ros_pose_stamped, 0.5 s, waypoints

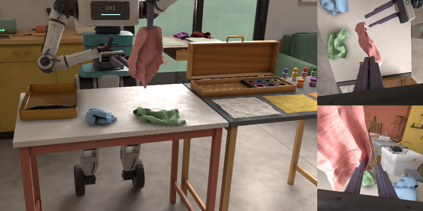R 441 22 188, 96 27 -10, 27 -96 0, 29. L 456 135 376, 0 0 -100, -100 -1 0, 2. Base. Camera 2111 -300 618, -90 27 -35, 27 96 3
right_pose: {position: {x: 0.4413, y: 0.0220, z: 0.1880}, orientation: {x: -0.735, y: -0.103, z: -0.663, w: 0.092}}
right_gripper: {position: 0.0285}
left_pose: {position: {x: 0.4560, y: 0.1349, z: 0.3758}, orientation: {x: 0.710, y: -0.704, z: -0.002, w: 0.001}}
left_gripper: {position: 0.0023}
base: {forward: 0.0000, left: 0.0000, turn_left: 0.000}

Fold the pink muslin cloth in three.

right_pose: {position: {x: 0.4742, y: 0.0316, z: 0.1845}, orientation: {x: -0.736, y: -0.103, z: -0.663, w: 0.092}}
left_pose: {position: {x: 0.4561, y: 0.1348, z: 0.3759}, orientation: {x: 0.711, y: -0.703, z: -0.002, w: 0.001}}
left_gripper: {position: 0.0000}
